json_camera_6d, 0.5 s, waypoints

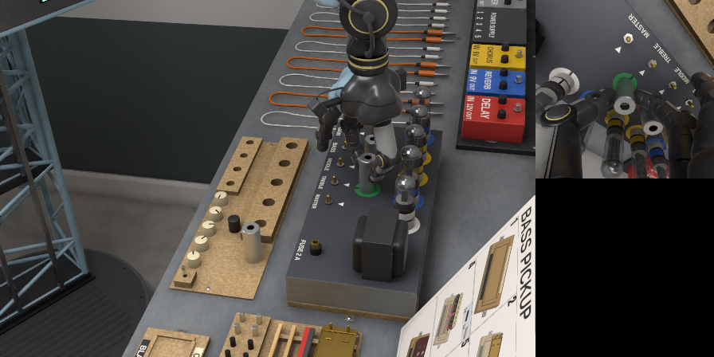R 160 -23 1307, 7 80 59, -44 -51 74, 20, tips 0 -23 175, 30 95 176, 0 21 177, -30 95 176. Camera 867, -7 -80 -59
{"arm": {"position": [0.160, -0.023, 1.307], "rotation": [-0.897, 0.308, -0.317, -0.436, -0.507, 0.743], "gripper": 0.020, "thumb": [0.000, -0.023, 0.175], "index": [0.030, 0.095, 0.176], "middle": [0.000, 0.021, 0.177], "ring": [-0.030, 0.095, 0.176]}}

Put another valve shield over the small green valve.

{"arm": {"position": [0.159, -0.028, 1.304], "rotation": [-0.898, 0.304, -0.318, -0.435, -0.510, 0.742], "gripper": 0.005, "thumb": [0.000, -0.003, 0.167], "index": [0.030, 0.095, 0.176], "middle": [0.000, -0.010, 0.163], "ring": [-0.030, 0.095, 0.176]}}
